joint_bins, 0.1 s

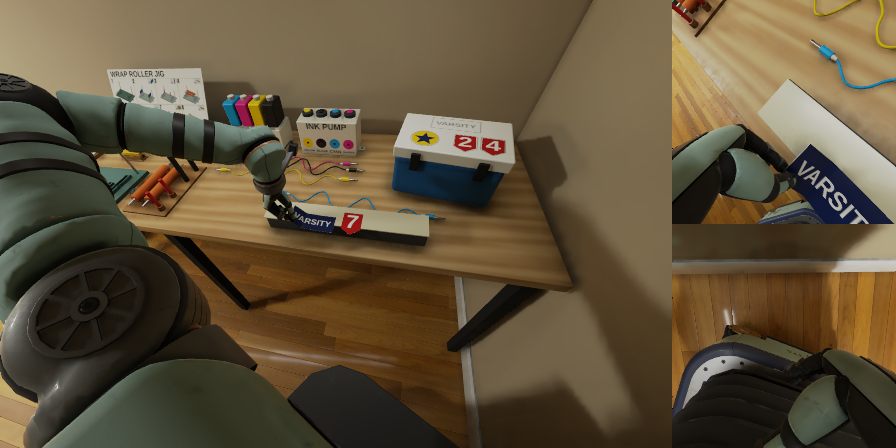R joints -13 6 3 35 87 -40 52, 57 -210 404, 35 82 -45, -28 -37 -89, 81, tips 13 -10 103, 18 89 104, 3 90 105. L joints 94 104 -109 122 -112 75 -53, 374 400 891, 22 -50 -84, 33 -77 55, 0, tips 14 -43 102, 14 -51 104, 6 -38 53. Torso joints 228. Base. Head 36 44. Camera 131 49 1347, 48 42 -77, 58 -81 -8

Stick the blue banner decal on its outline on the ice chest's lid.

128 128 128 128 128 128 128 255 128 128 128 128 128 128 128 128 128 130 129 129 129 128 131 127 2 128 128 128 128 128 128 128 128 128 128 128 128 128 128 128
